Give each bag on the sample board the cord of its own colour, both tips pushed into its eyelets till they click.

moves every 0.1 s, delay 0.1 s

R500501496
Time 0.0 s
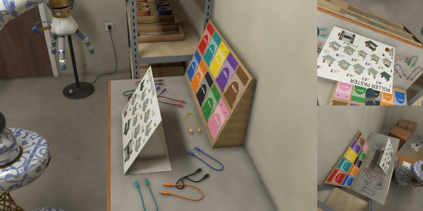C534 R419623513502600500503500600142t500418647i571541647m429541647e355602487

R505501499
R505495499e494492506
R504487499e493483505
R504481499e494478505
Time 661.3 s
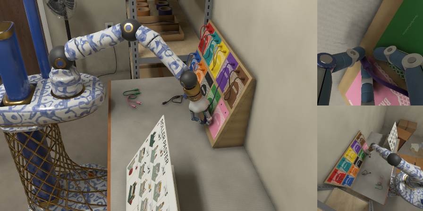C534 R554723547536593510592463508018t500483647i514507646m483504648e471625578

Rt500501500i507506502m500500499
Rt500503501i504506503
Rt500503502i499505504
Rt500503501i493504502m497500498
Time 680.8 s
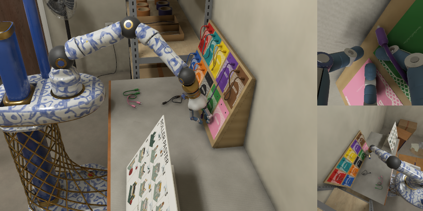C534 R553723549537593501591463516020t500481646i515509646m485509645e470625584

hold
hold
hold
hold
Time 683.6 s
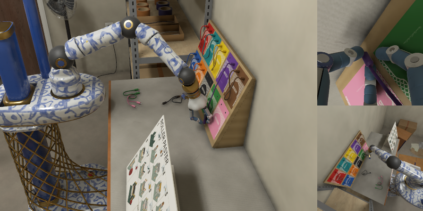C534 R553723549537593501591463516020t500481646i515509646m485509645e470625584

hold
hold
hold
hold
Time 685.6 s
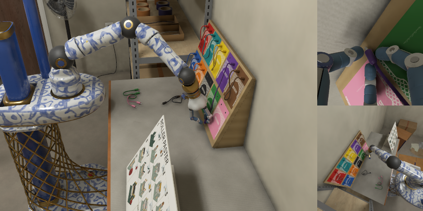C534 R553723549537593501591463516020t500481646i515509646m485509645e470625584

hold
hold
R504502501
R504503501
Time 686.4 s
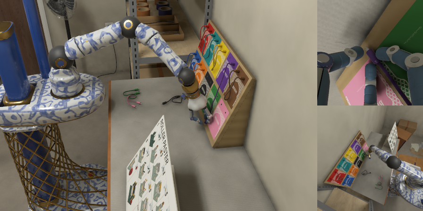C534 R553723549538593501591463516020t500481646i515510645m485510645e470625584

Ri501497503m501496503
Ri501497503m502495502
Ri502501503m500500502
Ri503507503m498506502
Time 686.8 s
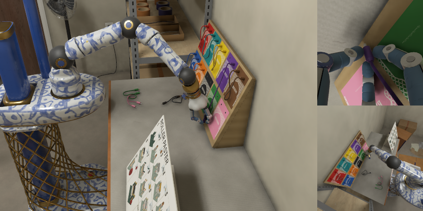C534 R554723549538593501591463517016t500481646i514504647m487503647e470625584

Ri504512502m496512501
hold
Ri501506499m498506499
Ri502508499m496507500
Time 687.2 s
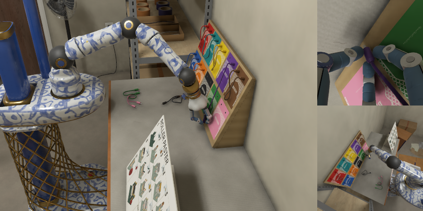C534 R553724549537593501591463517017t500481646i514506647m487506646e470625584

Ri502510500m495509502
Ri503513501m494512504
Ri504515504m494514505
Ri503515505m496514505
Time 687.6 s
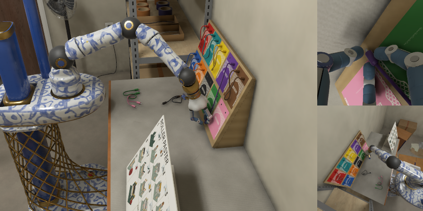C534 R553724549537593501591463517018t500481646i514507644m486507645e470625584

hold
hold
hold
Ri501499500m499500500
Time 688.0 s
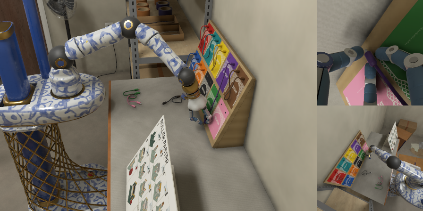C534 R553724549537593501591463517019t500481646i514509646m486509646e470625584

Ri502499501m498500500
Ri502499501m497500500
Ri503503503m496505502
Ri504507504m495509503
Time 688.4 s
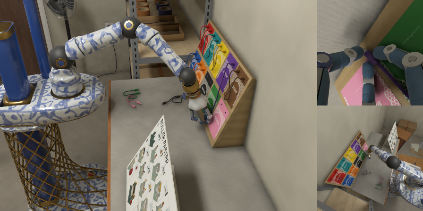C534 R554723549538593501591463517017t500481646i514505645m486504645e470625584

Ri505511504m495513504
hold
hold
Ri501504500m499503502
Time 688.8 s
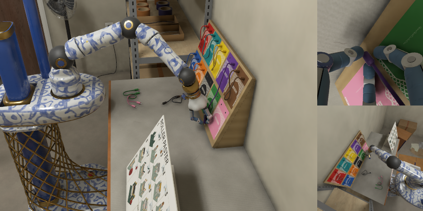C534 R553724549537593501591463516018t500481646i514506647m486507646e470625584

Ri502506500m498504502
Ri502508500m497506503
Ri502510501m496509504
Ri503512502m495512504
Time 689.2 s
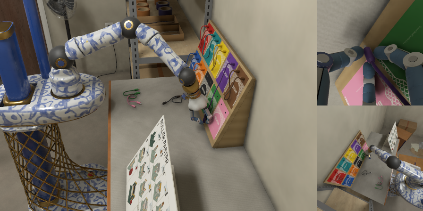C534 R554723549538593501591463517017t500481646i515506645m486506646e470625584

Ri503513503m493514504
hold
hold
hold
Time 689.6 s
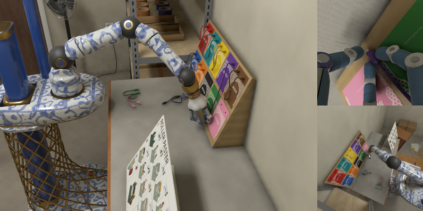C534 R553724549537593501591463517019t500481646i515509645m486508647e470625584

hold
hold
hold
hold
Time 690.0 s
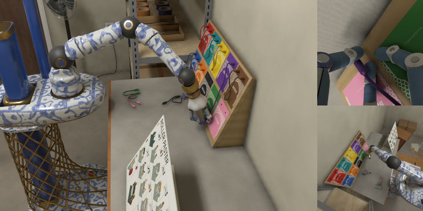C534 R553724549537593501591463517019t500481646i515509645m486508647e470625584

hold
hold
hold
hold
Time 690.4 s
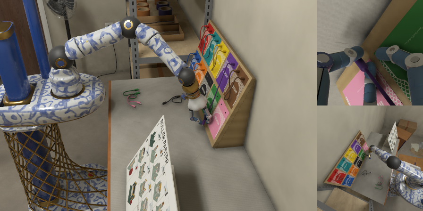C534 R553724549537593501591463517019t500481646i515509645m486508647e470625584

hold
hold
hold
hold
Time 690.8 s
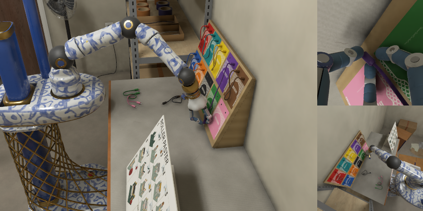C534 R553724549537593501591463517019t500481646i515509645m486508647e470625584

hold
Ri501499502m498501500
Ri501498503m497501500
Ri500498503m496503500
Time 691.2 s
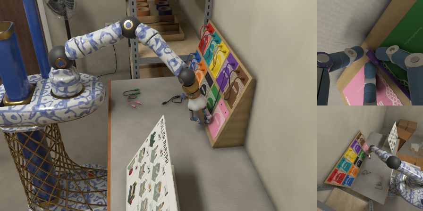C534 R553724549537593501591463517018t500481646i514509645m486507646e470625584

Ri502502504m496507502
Ri503508503m496511503
Ri505512502m496514504
hold
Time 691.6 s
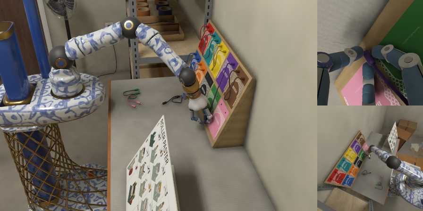C534 R554724549538593501591463517017t500481646i513504647m485505645e470625584

Ri502505499m499503502
Ri502506499m498503503
Ri502508499m497504504
Ri502510500m496507504
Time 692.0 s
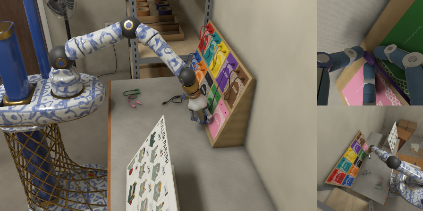C534 R554724549538593501591463516017t500481646i515506645m486506645e470625584

Ri502512503m495511505
Ri501512504m493514504
hold
hold
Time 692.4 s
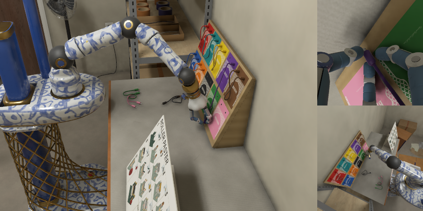C534 R553723549538593501591463517018t500481646i514509645m486507647e470625584

Ri502499502m499502498
Ri504498504m499503498
Ri504497504m499505498
Ri505502504m498508500
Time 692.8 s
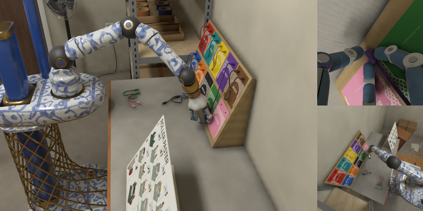C534 R554723549538593501591463517017t500481646i514506646m486506645e470625584

Ri505507503m497510503
Ri504513502m497512505
hold
Ri499505498m498502503
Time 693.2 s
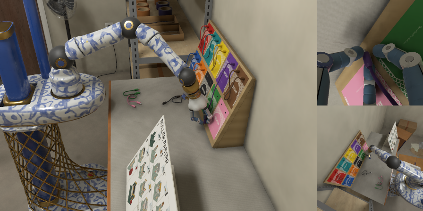C534 R554724549537593501591463516018t500481646i516505648m486507644e470625584

Ri498507497m497502504
Ri497508497m497502504
Ri498511499m497505504
Ri500512502m495509504
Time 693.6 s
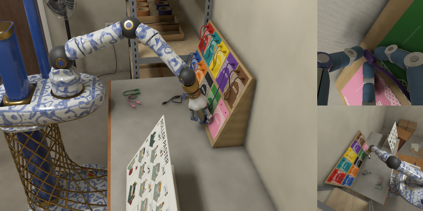C534 R554723549538593501591463517017t500481646i514507644m486505646e470625584

Ri500511504m494513503
hold
hold
Ri505498504m500504499
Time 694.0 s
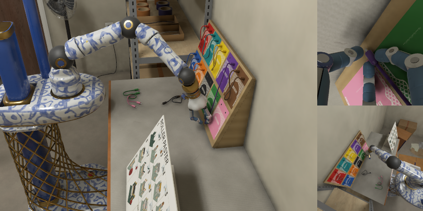C534 R553723549538593501591463517018t500481646i512510644m485507647e470625584

Ri507497504m500505498
Ri509496504m501506498
Ri509501504m499509500
Ri507507503m498511503
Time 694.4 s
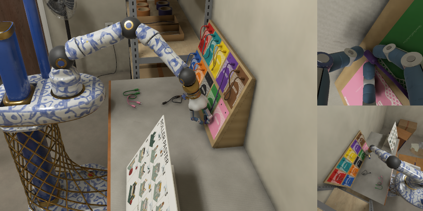C534 R554724549538593501591463516018t500481646i516504647m486506644e470625584

Ri502513502m498513505
hold
hold
R502501501i493505497m497501502
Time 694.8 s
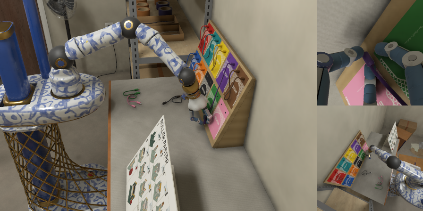C534 R553724548537593501591463516021t500481646i519506648m486508645e470625584

R500500501i489507495m496501503
R500500501i488508494m495501503
Ri492506496
R503501500i500502500m497503501
